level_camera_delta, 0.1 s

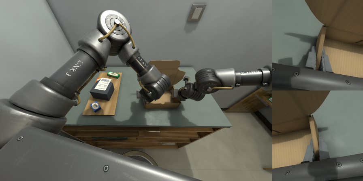R 266 500 396, -2 82 58, 100 0 4, 9. L 56 498 388, -2 82 57, 100 0 4, 9. Base. Head 14 49. Camera 531, 0 76 65, 100 0 0

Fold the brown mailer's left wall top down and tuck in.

R500501500500500500491 L500510501500499501497 B500500500 E499500
